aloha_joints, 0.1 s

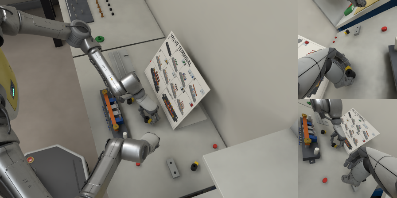R joints 29 71 -52 119 54 -42 18, 564 -299 143, 0 0 -100, 76 64 0, 27, tips 15 29 134, 26 72 135, 7 73 135, -11 44 71. L joints 57 21 -84 78 39 -37 36, 647 -79 25, 0 0 -100, -63 78 0, 36, tips 14 -25 134, 26 -78 135, 7 -77 135, -11 -43 70. Torso joints 840. Base. Camera 380 -796 1221, 21 56 -80, 95 -32 2
[0.988, 0.361, -1.469, 1.365, 0.679, -0.645, 0.633, 0.35, 0.014, -0.025, 0.134, 0.026, -0.078, 0.135, 0.007, -0.077, 0.135, -0.011, -0.043, 0.070, 0.502, 1.231, -0.903, 2.082, 0.938, -0.738, 0.314, 0.27, 0.015, 0.029, 0.134, 0.026, 0.072, 0.135, 0.007, 0.073, 0.135, -0.011, 0.044, 0.071, 0.840, 0.000, 0.000, 0.000]

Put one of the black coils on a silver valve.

[0.989, 0.363, -1.469, 1.369, 0.678, -0.647, 0.635, 0.19, 0.015, -0.037, 0.132, 0.025, -0.071, 0.134, 0.007, -0.071, 0.134, -0.011, -0.043, 0.068, 0.502, 1.231, -0.902, 2.082, 0.938, -0.738, 0.314, 0.27, 0.015, 0.029, 0.134, 0.026, 0.072, 0.135, 0.007, 0.073, 0.135, -0.011, 0.044, 0.071, 0.840, 0.000, 0.000, 0.000]
